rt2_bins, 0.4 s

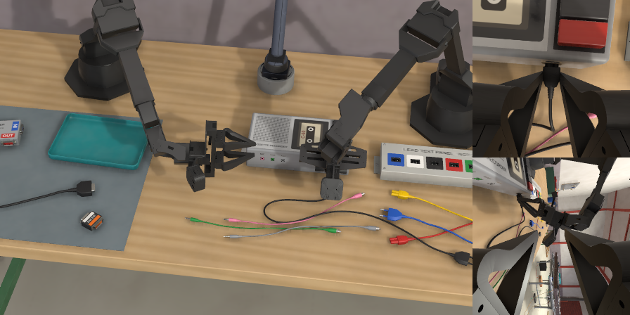R 413 7 136, -21 98 -6, 2 6 100, 33. L 340 184 39, -42 -8 -91, -10 99 -4, 20. Camera 1670 236 1368, -70 -15 -70, -20 98 0

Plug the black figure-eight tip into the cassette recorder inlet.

0 128 128 128 128 128 128 129 124 127 128 129 129 128 198
